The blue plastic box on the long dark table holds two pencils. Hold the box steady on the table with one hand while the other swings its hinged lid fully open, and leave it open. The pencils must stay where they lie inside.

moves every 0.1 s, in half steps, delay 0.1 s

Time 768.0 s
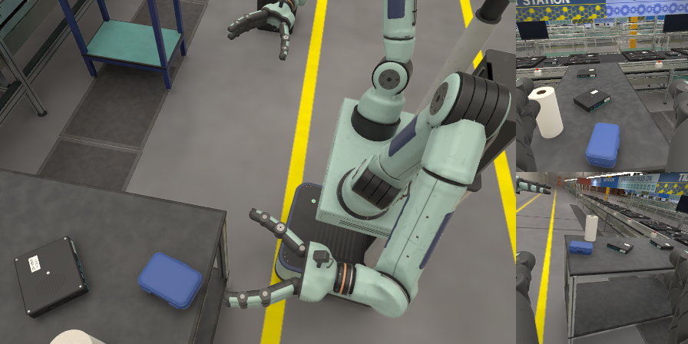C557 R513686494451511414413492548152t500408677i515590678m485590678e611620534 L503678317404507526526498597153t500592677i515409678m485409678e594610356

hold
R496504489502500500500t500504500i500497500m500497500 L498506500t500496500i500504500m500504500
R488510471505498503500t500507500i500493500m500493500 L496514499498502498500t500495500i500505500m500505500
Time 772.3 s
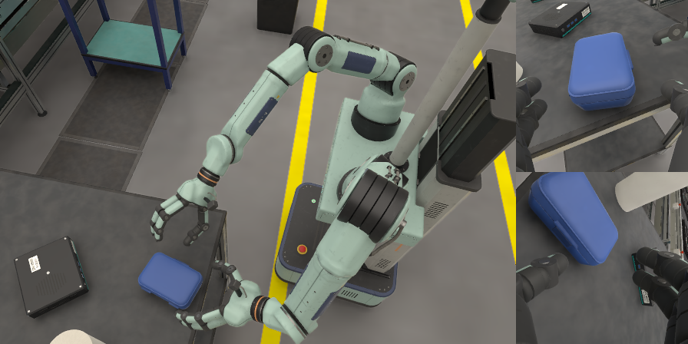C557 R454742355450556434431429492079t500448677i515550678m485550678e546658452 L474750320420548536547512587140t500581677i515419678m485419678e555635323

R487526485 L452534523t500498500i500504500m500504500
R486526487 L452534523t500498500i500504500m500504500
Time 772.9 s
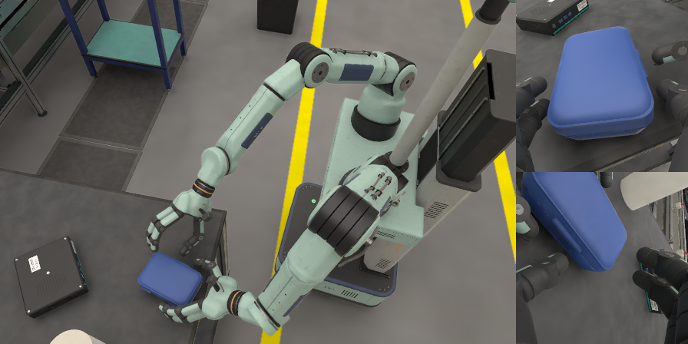C557 R451749350450556434431429491079t500448677i515550678m485550678e545667446 L461760326420548536547512587128t500576678i515425679m485425679e544644320

R496506497 L493506505t500490501i500508501m500508501
Lt500499500i500501500m500501500
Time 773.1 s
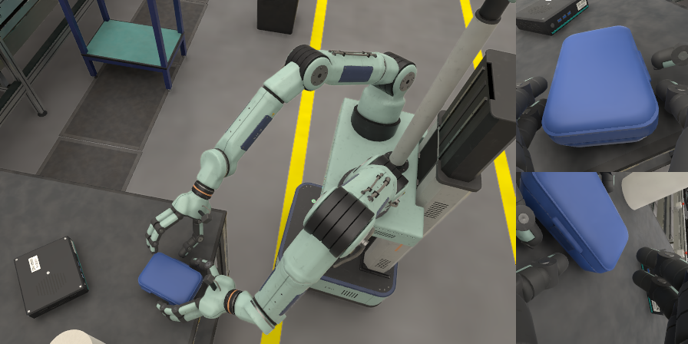C557 R450751350450556434431429491079t500448677i515550678m485550678e544668445 L459761326420548536547512588128t500576677i515426678m485426678e543645320

Lt500503499i500498499m500498499
Li500495499m500495499
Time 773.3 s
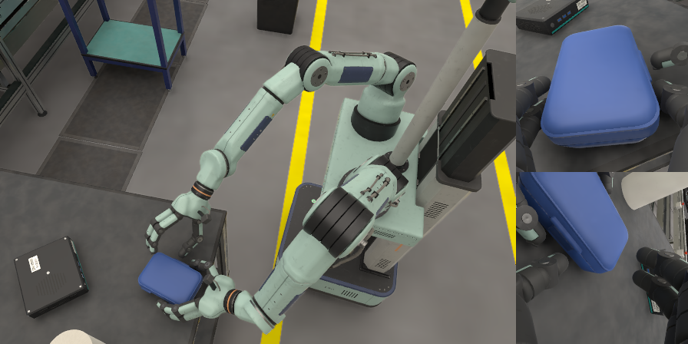C557 R450751349450556434431428491079t500448677i515550678m485550678e544668445 L459761326420548536547512588121t500572678i515429679m485429679e543645320

hold
R502500500 Lt500497500i500503500m500503500
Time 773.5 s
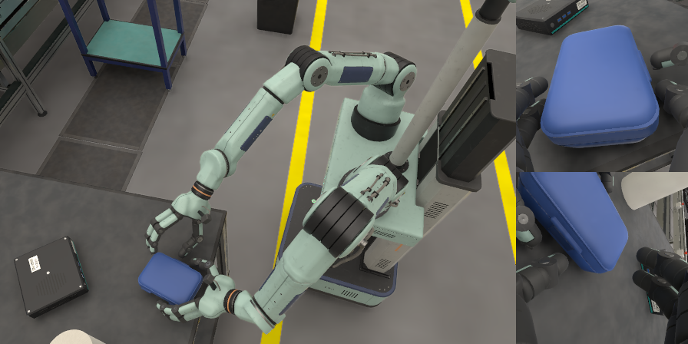C557 R450751349450556434431428491079t500448677i515550678m485550678e544668445 L459761326420548536547512588129t500576677i515426678m485426678e543645320

R502502498 L498498500t500492500i500505500m500505500
R502504498 Lt500493500
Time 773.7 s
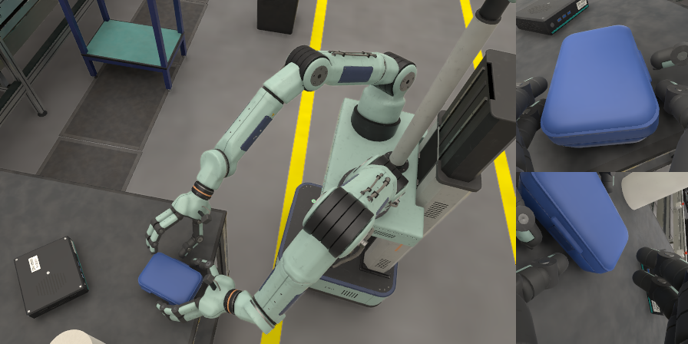C557 R450751349450556434431428491079t500448677i515550678m485550678e544668445 L459761326420548536547512588126t500575677i515427678m485427678e543645320

R503504496 Lt500497500i500505500m500505500
R503504495 Li500505500m500505500
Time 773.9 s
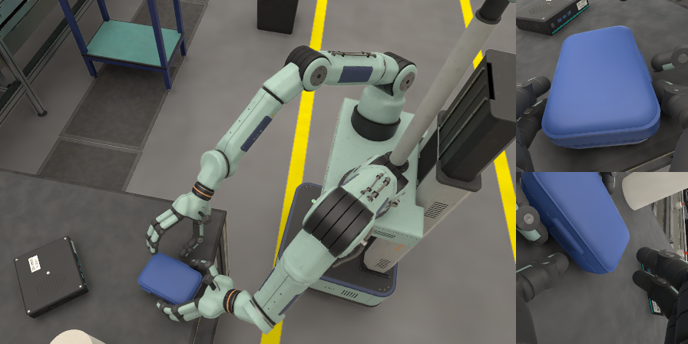C557 R450751349450556434431428491079t500448677i515550678m485550678e544669445 L459761326420548536547512588117t500570677i515430678m485430678e543645320

R504504493 Lt500499500i500505500m500505500
R504504491 Lt500498500i500505500m500505500
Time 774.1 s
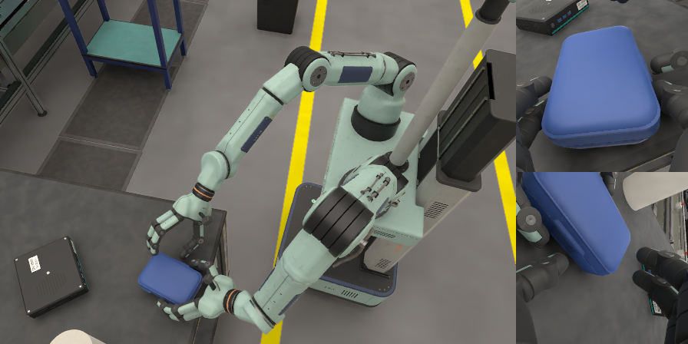C557 R451752348450556434431428491079t500448677i515550678m485550678e544669445 L459761326420548536547512588115t500570677i515433678m485433678e543645320

R504504489 Lt500497500i500505500m500505500
R504502489 Lt500497500i500505500m500505500
